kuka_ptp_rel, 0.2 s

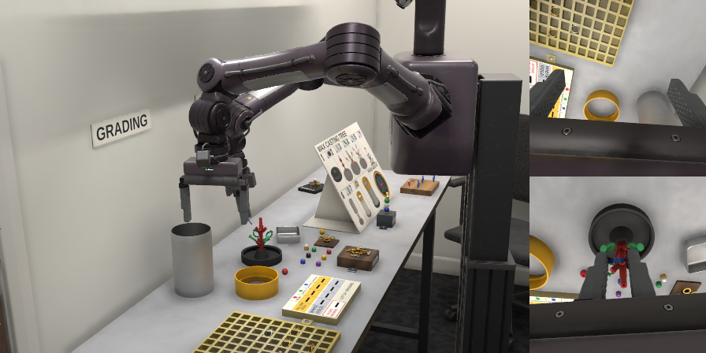R joints 98 2 -118 64 -72 28 -27, 524 -14 131, -18 1 -98, -1 -100 -1, 21. L joints 141 54 -147 95 -76 26 -150, 486 398 272, -1 0 -100, 100 0 -1, 110. Torso joints 822. Base. Camera 134 1566 696, 20 -94 -27, -98 -20 -2

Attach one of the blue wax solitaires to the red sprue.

R: PTP_REL {A1 -0.18, A2 -0.83, A3 -1.03, A4 -0.52, A5 0.55, A6 0.63, A7 0.39}
R: GRIP(19.9)
L: PTP_REL {A1 -0.28, A2 -0.02, A3 -0.04, A4 -0.17, A5 0.23, A6 -0.05, A7 -0.05}
SET_torso({t1 1.3})
